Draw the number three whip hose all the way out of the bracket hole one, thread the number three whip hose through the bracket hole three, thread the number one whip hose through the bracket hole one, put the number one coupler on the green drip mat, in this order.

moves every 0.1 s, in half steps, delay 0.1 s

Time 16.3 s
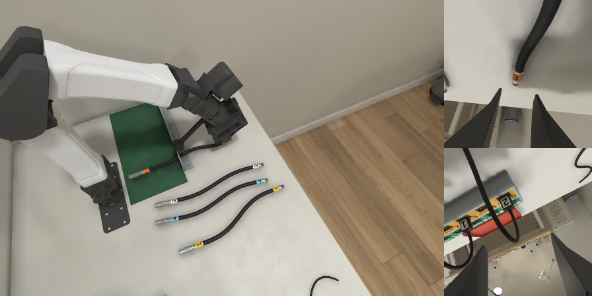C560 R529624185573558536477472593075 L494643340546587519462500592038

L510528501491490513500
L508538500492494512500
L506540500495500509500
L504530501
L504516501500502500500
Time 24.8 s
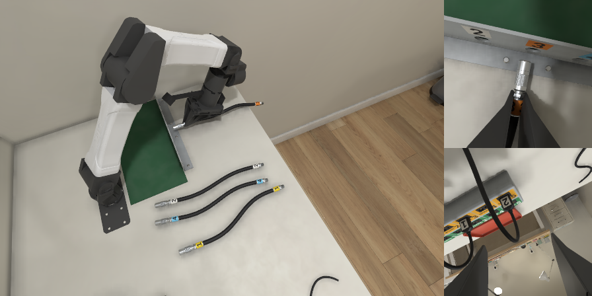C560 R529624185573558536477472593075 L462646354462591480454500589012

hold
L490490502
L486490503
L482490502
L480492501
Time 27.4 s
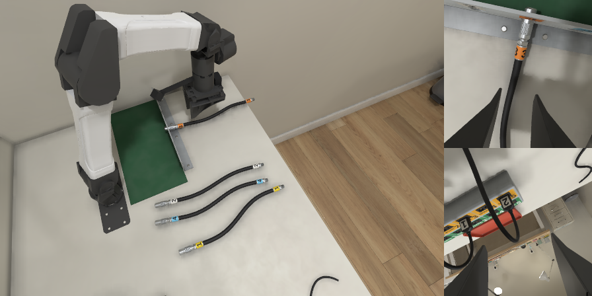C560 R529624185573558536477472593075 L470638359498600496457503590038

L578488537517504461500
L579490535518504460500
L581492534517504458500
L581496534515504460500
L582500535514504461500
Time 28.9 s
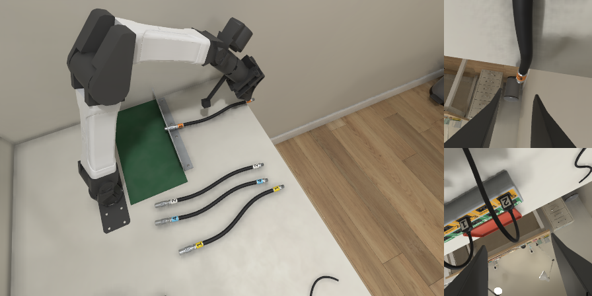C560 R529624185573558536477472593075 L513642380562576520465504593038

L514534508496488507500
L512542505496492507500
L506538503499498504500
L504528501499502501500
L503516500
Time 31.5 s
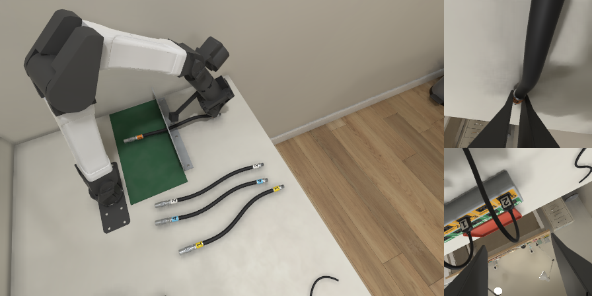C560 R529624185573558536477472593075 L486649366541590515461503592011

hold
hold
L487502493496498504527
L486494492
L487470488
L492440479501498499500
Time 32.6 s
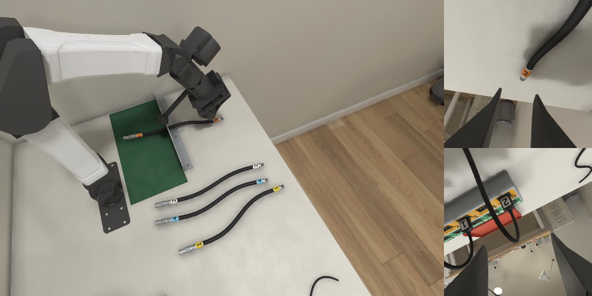C560 R529624185573558536477472593075 L484632350549585518459504591038

L490468393501498499500
L489480389498500509500
L486490386494500519500
L486498383491502527500
L487502384489502533500
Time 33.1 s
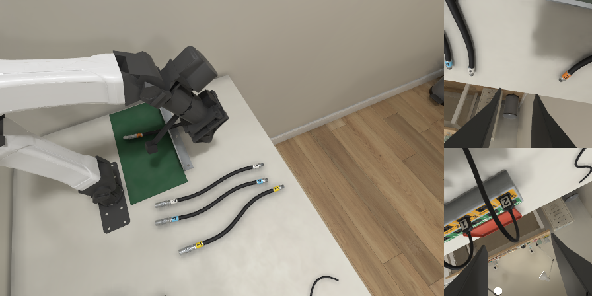C560 R529624185573558536477472593075 L483626327547587517459504591038

L488506386487502534500
L487512390487502537500
L486518394487502537500
L486522400486502539500
L485526404486502539500
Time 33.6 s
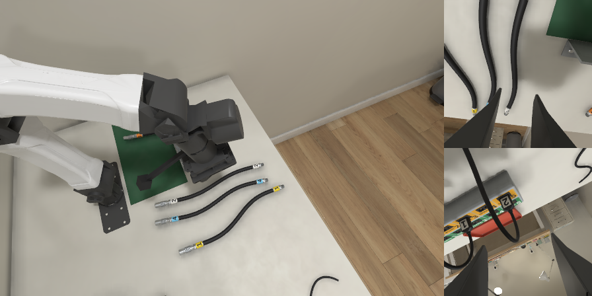C560 R529624185573558536477472593075 L480629301522597506460503592038

L485530404486502539500
L486534406486502539500
L488534410486500539500
L490536414486500539500
L490536420484500537500
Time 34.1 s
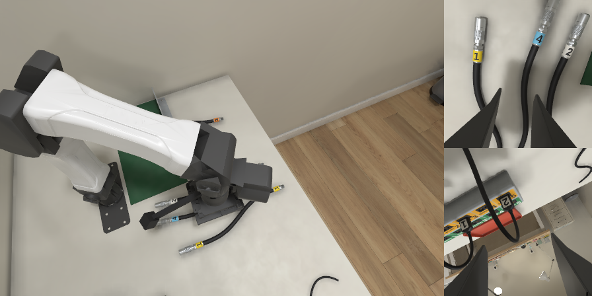C560 R529624185573558536477472593075 L477636279491599495461501592038

L489532432486500533500
L492524449490500526500
L495514470494500516500
hold
hold
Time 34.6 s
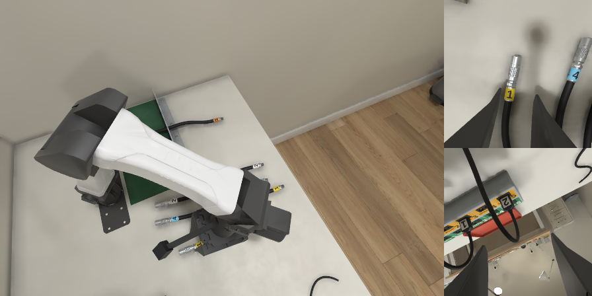C560 R529624185573558536477472593075 L475642266469594485461501592038

L498500496500500503500
hold
hold
L501520493499496504500
L501540490498494509500
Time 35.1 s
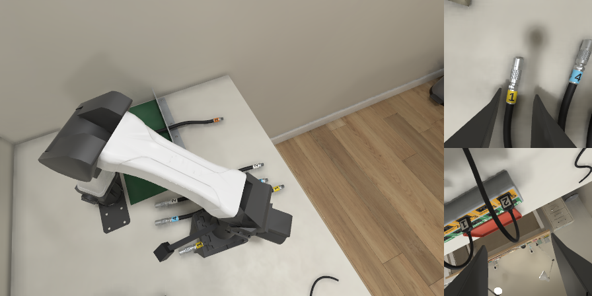C560 R529624185573558536477472593075 L475642265468593485461501592038

L498548490496498510500
L495540493495502512500
L497524497
L499512499499502504500
hold
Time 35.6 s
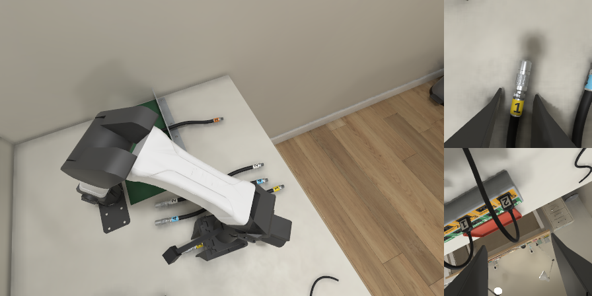C560 R529624185573558536477472593075 L475650264462591482459501591038

hold
L500510500501500501462
L500510500
hold
hold
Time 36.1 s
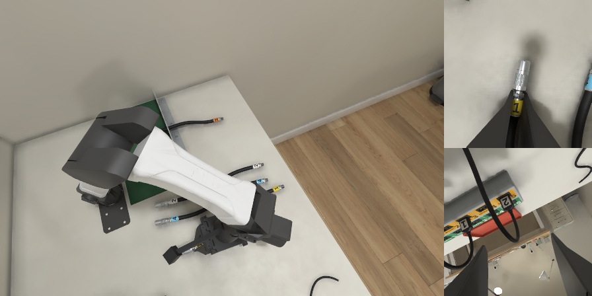C560 R529624185573558536477472593075 L475650264462591483460501591012

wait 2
L503502503503500497500
L509488505507500487500
L517470508510498477500
L526450510514496467500
L530440514516494463500
L529438519517494461500
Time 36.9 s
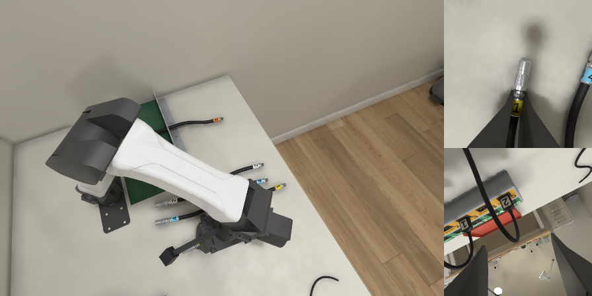C560 R529624185573558536477472593075 L478644265476596489458500591011

L528444529516494463500
L527452544516494463500
L528460564517496464500
L532468587516494465500
L534478602514494470500
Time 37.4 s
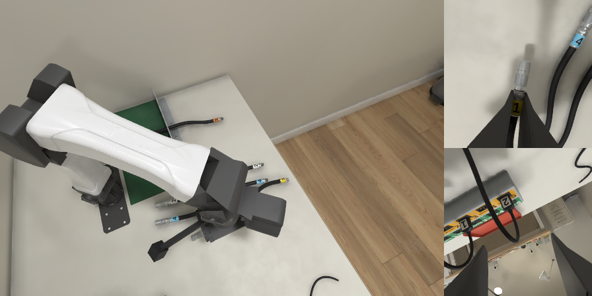C560 R529624185573558536477472593075 L484634273502600500455501589011

L528486611512494475500
L520492611
L509496614500496497500
L496500611493496510500
L485500598488496522500
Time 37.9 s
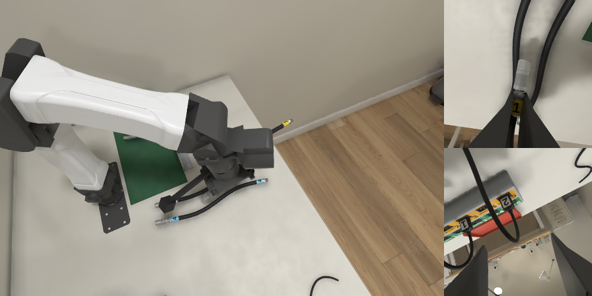C560 R529624185573558536477472593075 L489632297515599507452502587011

L478506586483498530500
L475516575481498532500
L474528566482498535500
L475536556482500535500
L475540551480502533500
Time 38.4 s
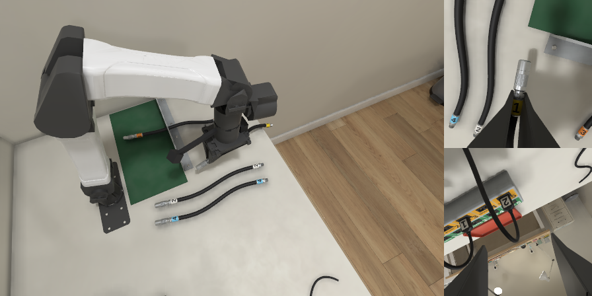C560 R529624185573558536477472593075 L483636318489599493449501586011

L469540548480502533500
L465536541483504530500
L463528534487506523500
L466518525491506516500
L471508517495506512500
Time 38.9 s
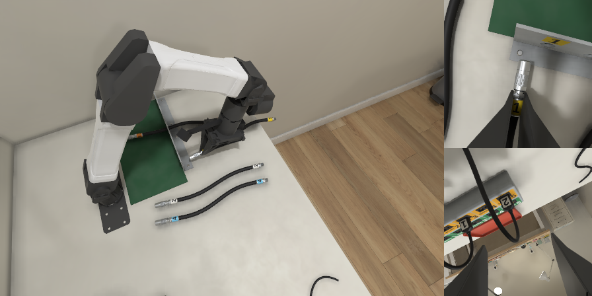C560 R529624185573558536477472593075 L476644328467592481452501588011

L478502509
L485500502497504506500
hold
hold
L484498499
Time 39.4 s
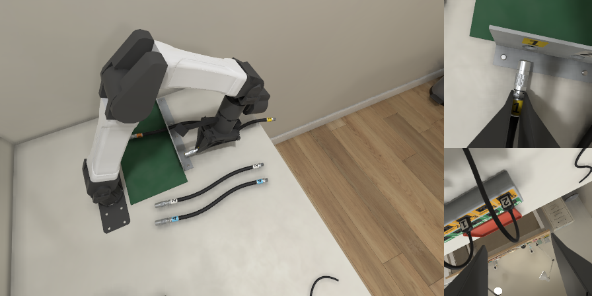C560 R529624185573558536477472593075 L473645329464591481454501589011

L480496498
L476494497
L479492497
L480494495
L481496494
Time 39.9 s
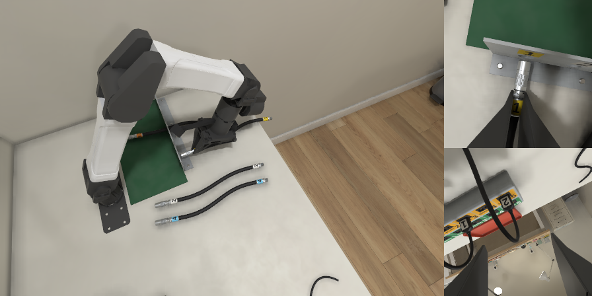C560 R529624185573558536477472593075 L470645329463591480454501589011

L479496494
L474496493
L471496490
L471498490
L479496494
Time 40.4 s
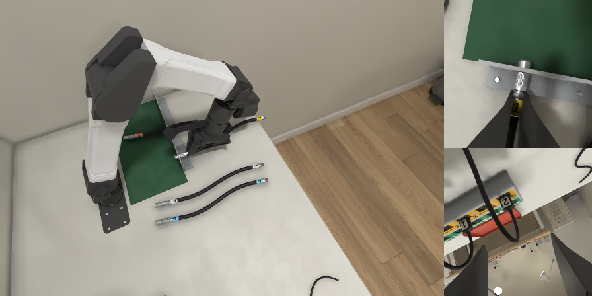C560 R529624185573558536477472593075 L466646327463591480454501589011

hold
hold
hold
L497494503501500499526
L502490504504500496500
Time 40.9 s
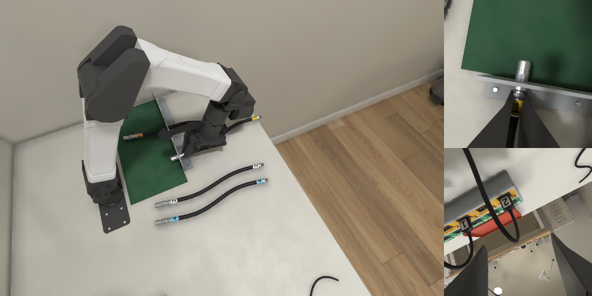C560 R529624185573558536477472593075 L464646326463591480454501589012

L513476509508500488500
L525466517512500478500
L542464528514502467500
L557470536516504463500
L565480541517504461500
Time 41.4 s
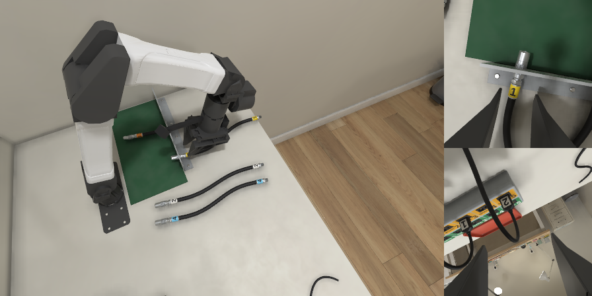C560 R529624185573558536477472593075 L468641328474595485455502589037

L570486545517504461500
L570488545515504460500
L570488545515504460500
L570490545515504460500
L571492547515504460500
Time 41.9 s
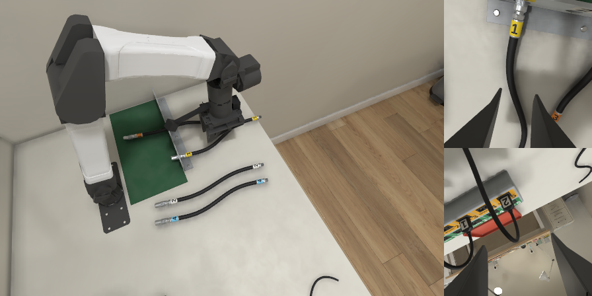C560 R529624185573558536477472593075 L484638339507600499459504591037

L571494547515504460500
L571496547517504461500
L573496545517504461500
L577498547515504460500
L583506549515504460500
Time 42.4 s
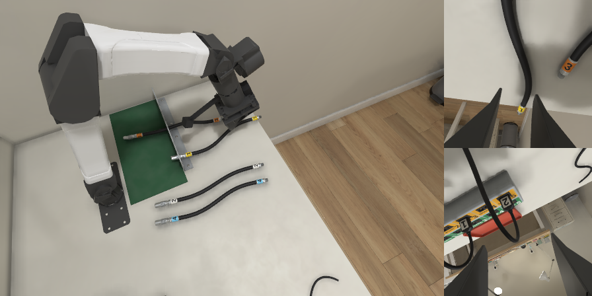C560 R529624185573558536477472593075 L499638349534593510462504593037

L583516552514502461500
L580528549511502467500
L567532543507502474500
L543524527504500484500
hold
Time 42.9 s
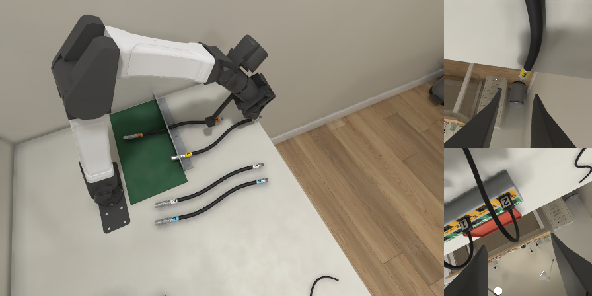C560 R529624185573558536477472593075 L518641360560578519465504594037

L504504504
hold
L501506501
L499524504497498506500
L496544507496496510500
L496550504495498509500
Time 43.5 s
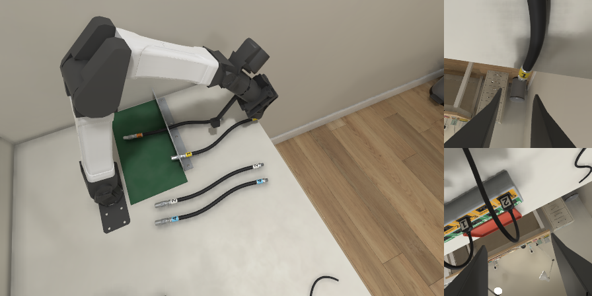C560 R529624185573558536477472593075 L520643362561577519465504594037

L497542503497502503500
L500522503500504500500
hold
hold
L500508500500500500462
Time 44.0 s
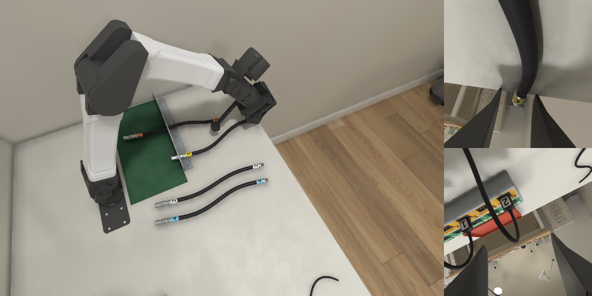C560 R529624185573558536477472593075 L520650362558579518466504594037

hold
hold
hold
L496506499
L487498491
L475490480499502504500
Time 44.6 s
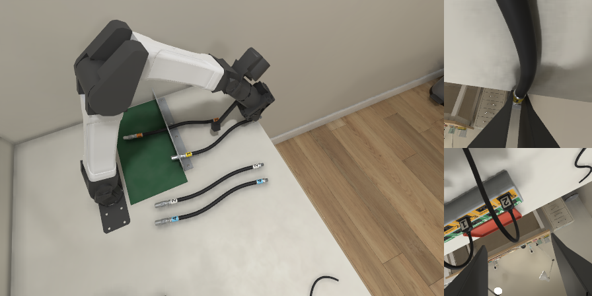C560 R529624185573558536477472593075 L520650362559579518466504594011

L455486464496506510500
L443484450496510516500
L434486439496514519500
L430492435496516519500
L427500435495516520500
